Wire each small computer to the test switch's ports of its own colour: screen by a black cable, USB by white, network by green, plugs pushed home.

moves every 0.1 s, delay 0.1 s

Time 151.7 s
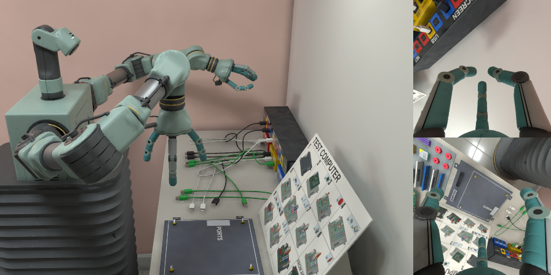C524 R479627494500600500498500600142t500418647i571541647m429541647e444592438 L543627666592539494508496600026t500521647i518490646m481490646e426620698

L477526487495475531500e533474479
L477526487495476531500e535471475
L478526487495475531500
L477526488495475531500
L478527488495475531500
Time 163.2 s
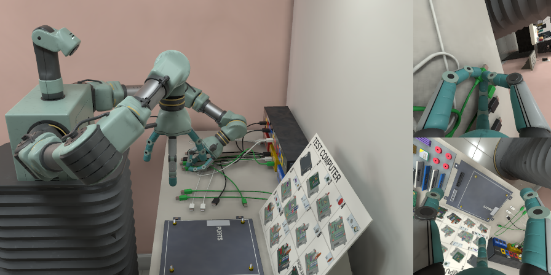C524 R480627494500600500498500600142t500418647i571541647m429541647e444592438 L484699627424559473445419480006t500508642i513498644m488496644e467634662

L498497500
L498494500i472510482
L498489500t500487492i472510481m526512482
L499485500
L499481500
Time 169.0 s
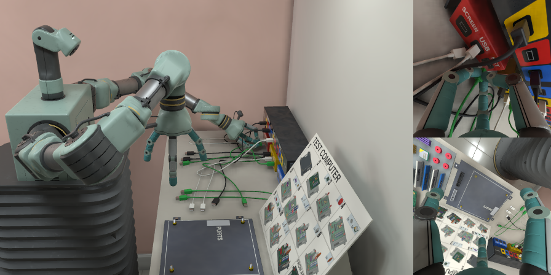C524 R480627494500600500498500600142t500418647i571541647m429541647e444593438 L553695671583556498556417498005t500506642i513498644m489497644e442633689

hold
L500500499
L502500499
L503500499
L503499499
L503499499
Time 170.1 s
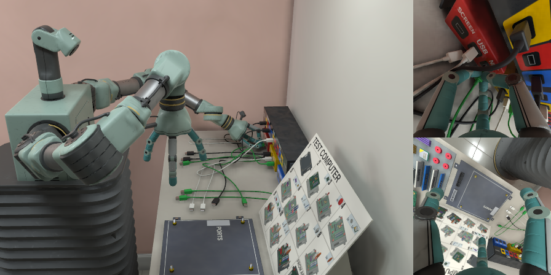C524 R480627494500600500498500600142t500418647i571541647m429541647e444593438 L556695671583556499556417498004t500506642i513498644m489497644e444633687

hold
L503499499
L505498499
L506498499
L507498499
L508499499
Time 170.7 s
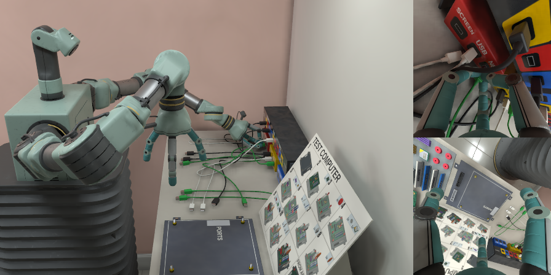C524 R479627494500600500498500600142t500418647i571541647m429541647e444593438 L556695671583556499556417498004t500506642i513498644m489496644e445633687

L508499499
L509499500
L510499500
hold
L509499499
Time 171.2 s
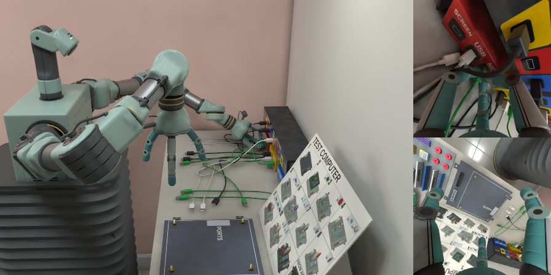C524 R479627494500600500498500600142t500418647i571541647m429541647e445593438 L557695671583556499556417499004t500505641i513497644m489495644e447633685

hold
hold
L501500499i473512481
L497500499t500494496i479508487m519509488
L497499499t500506502i493500497m505501497
L497498499t500513505i503494502m495495502
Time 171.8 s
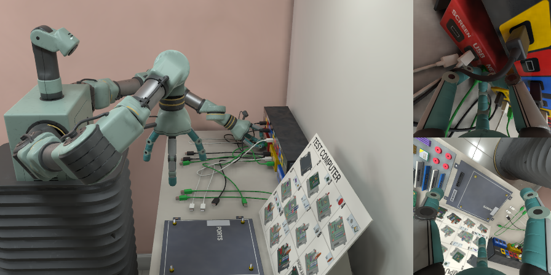C524 R480627494500600500498500600142t500418647i571541647m429541647e445593438 L558695671583556499556417498004t500506641i513498645m489496644e447633685

L496494499t500514505i505493502m494493503
L493490499t500512504i506492502m492492503
L486485499i505491501m494496501
L479482499i502495500m498499500
L465485499t500500499i499499500e474491518
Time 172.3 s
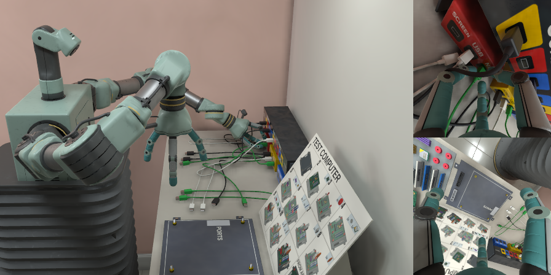C524 R480627494500600500498500600142t500418647i571541647m429541647e444593438 L556693671583556498556417498028t500522647i519489647m481489647e444632687

L455488499500498501500t500499499i498502500m501501500
L454492498499489505500
L461493496497478510500t500499500
L468493493497470513500
L471493492496466515500e523483486
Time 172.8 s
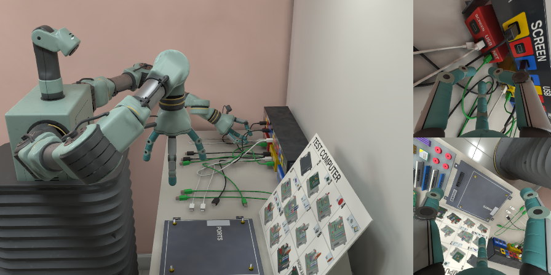C524 R479627494500600500498500600142t500418647i571541647m429541647e444593438 L540689671580560507560420506026t500521646i518489647m482489647e433628695

L471493492495464514500e528481483
L469493492494463513500
L468494492493462512500
L468494491493462511500
L469495491492462510500
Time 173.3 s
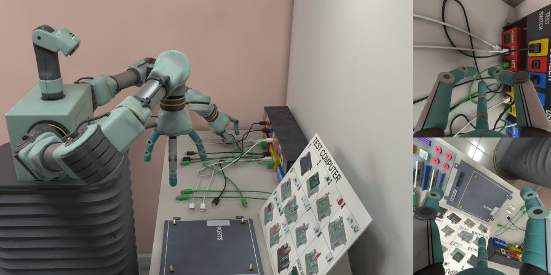C524 R480627494500600500498500600142t500418647i571541647m429541647e444593438 L526687669554575537561434544026t500521646i518489647m482489647e441621689

L471494490491462508500
L472495490491462506500
L473495489491462505500
L472496489492462503500
L472496488493462502500
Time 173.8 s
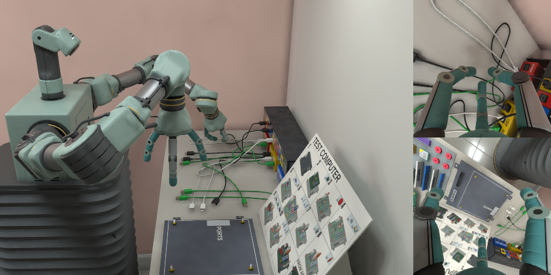C524 R480627494500600500498500600142t500418647i571541647m429541647e444593438 L513685665520586548531448580026t500521646i518489647m482489647e450618683

L473497488494462501500
L475498488495462501500
L477499487496462500500
L478499487498462500500
L480499487500462500500
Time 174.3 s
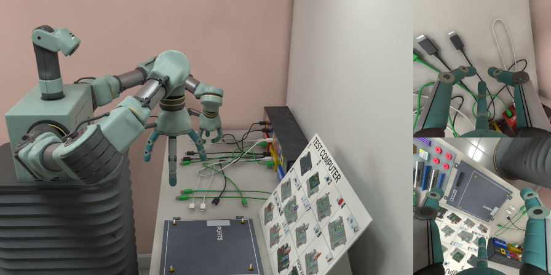C524 R480627494500600500498500600142t500418647i571541647m429541647e444593438 L501685660492590543482457588026t500521646i518489647m482489647e453618680

L482500487501462502500
L485501487502462503500e510505490
L487501486503462504500e511501488
L489501486504462505500e512502487
L490502485505462507500
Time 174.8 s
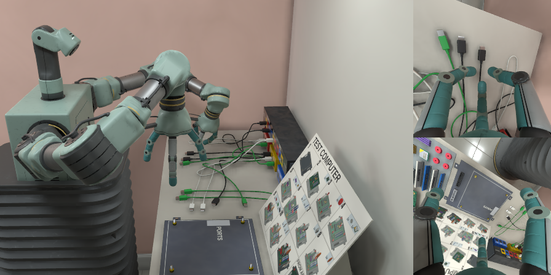C524 R480627494500600500498500600142t500418647i571541647m429541647e444593438 L493685654468589532438454564026t500521646i518489647m482489647e456620677

L492503485505463509500
L494505484505464511500
L497505485504465514500
L499505485502466517500
L501505487501468518500
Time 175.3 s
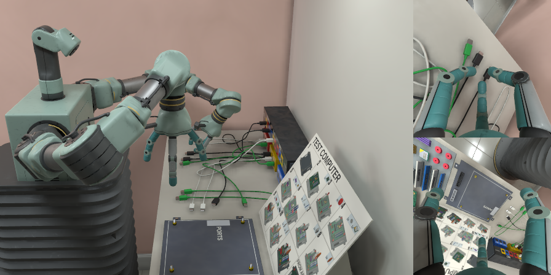C524 R480627494500600500498500600142t500418647i571541647m429541647e444593438 L489687646442580513422440519026t500521646i518489647m482489647e462625671

L502505489500471518500e517510473
L502505491499476515500e517507474
L501504493499481512500e516505476
L501502495499487508500e510506482
L500500496500491505500
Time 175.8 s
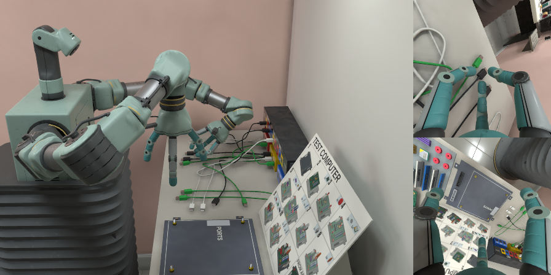C524 R480627494500600500498500600142t500418647i571541647m429541647e444593438 L490689641424563485438422489026t500521646i518489647m482489647e468629661

hold
L498500499500498501500
hold
hold
hold
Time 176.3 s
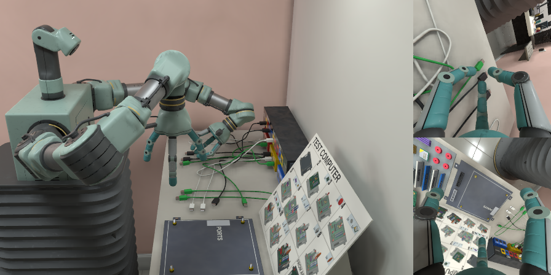C524 R480627494500600500498500600142t500418647i571541647m429541647e444592438 L490689640422559478443419484026t500521646i518489647m482489647e470630659

hold
hold
L497498500
L496498500
hold
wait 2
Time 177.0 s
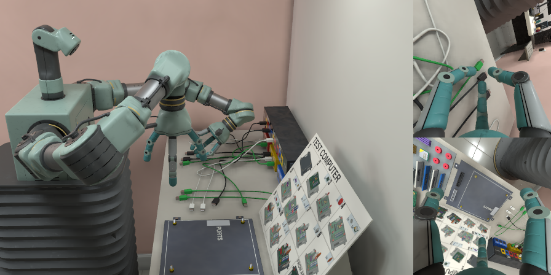C524 R480627494500600500498500600142t500418647i571541647m429541647e444592438 L490689640422559478443419485026t500521646i518489647m482489647e469630659

L490502498501499497500
L483504496503498492500
L478505495504497489500
L479504494503497489500
L481504494502497490500e473528527
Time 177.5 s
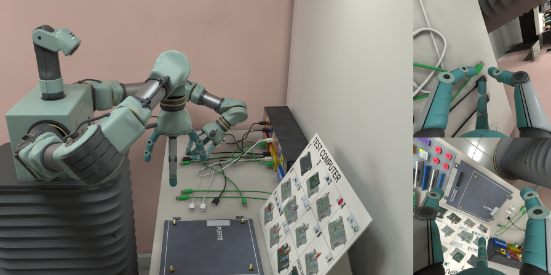C524 R480627494500600500498500600142t500418647i571541647m429541647e444592438 L485691639428566479436425481026t500521646i518489647m482489647e463632668

L484504495502497491500e476535520
L488506497502497492500e479536514
L492508498502497495500e488524506
L495509499e494516501
L497510498
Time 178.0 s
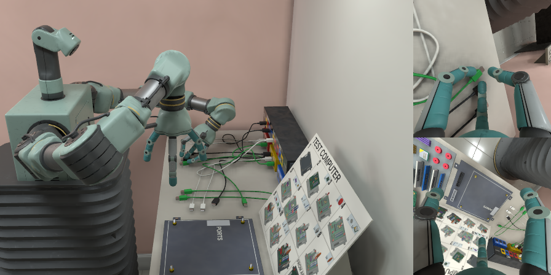C524 R480627494500600500498500600142t500418647i571541647m429541647e444593438 L480695637437575479429434476026t500521646i518489647m482489647e453644678

L500508495499500501500
L503507491498500504500
L505507489497501509500
L505507491496501513500m499495501
L504507495494501515500m499494501
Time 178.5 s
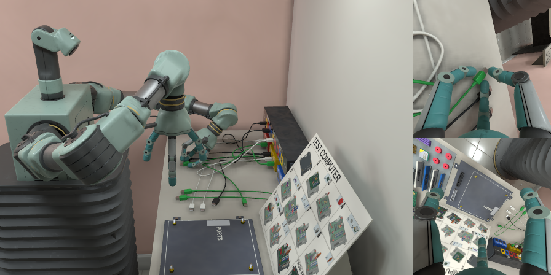C524 R479627494500600500498500600142t500418647i571541647m429541647e444593438 L481697635434572477432430476025t500521646i518489647m481495646e455647675

L502506500495500513500i499501499m501492501
L501505502496500508500t500494498i492504497m507496499
L499504503t500486494i483509491m515501494
L498504502t500479489i475514483m522507486
Li475512483m521507486
